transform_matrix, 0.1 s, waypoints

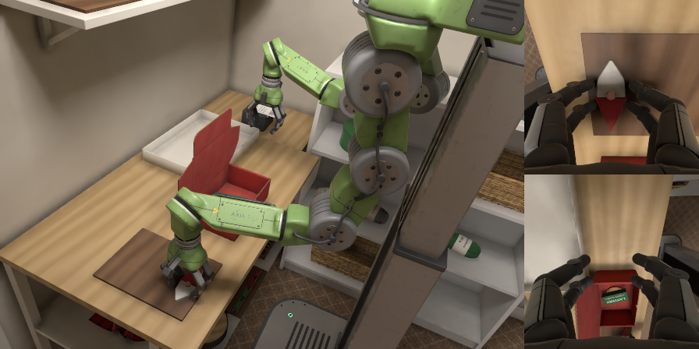R 428 -292 202, 0 0 -100, -100 2 0, 59, tips 18 -38 147, 18 38 146, -18 38 146, -18 -38 146. L 373 284 31, 0 0 -100, 100 -4 0, 48, tips 18 32 146, 18 -32 146, -18 -32 146, -18 32 146. Base. Camera 43 831 854, 25 -77 -59, -91 -39 13
right matrix: -0.023 -1.000 0.002 0.428 -1.000 0.023 0.000 -0.292 0.000 -0.002 -1.000 0.202; gripper: 0.059; thumb: 0.018 -0.038 0.147; index: 0.018 0.038 0.146; middle: -0.018 0.038 0.146; ring: -0.018 -0.038 0.146
left matrix: 0.038 0.999 -0.003 0.373 0.999 -0.038 -0.005 0.284 -0.005 -0.003 -1.000 0.031; gripper: 0.048; thumb: 0.018 0.032 0.146; index: 0.018 -0.032 0.146; middle: -0.018 -0.032 0.146; ring: -0.018 0.032 0.146
base: 0.000 0.000 0.000

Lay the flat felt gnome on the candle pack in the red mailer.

right matrix: -0.032 -0.999 0.002 0.427 -0.999 0.032 -0.003 -0.292 0.003 -0.002 -1.000 0.203; gripper: 0.060; thumb: 0.018 -0.037 0.147; index: 0.018 0.038 0.147; middle: -0.018 0.038 0.147; ring: -0.018 -0.038 0.147
left matrix: 0.039 0.999 0.000 0.372 0.999 -0.039 -0.003 0.284 -0.003 0.001 -1.000 0.024; gripper: 0.033; thumb: 0.019 0.026 0.146; index: 0.018 -0.026 0.146; middle: -0.018 -0.025 0.146; ring: -0.018 0.025 0.146
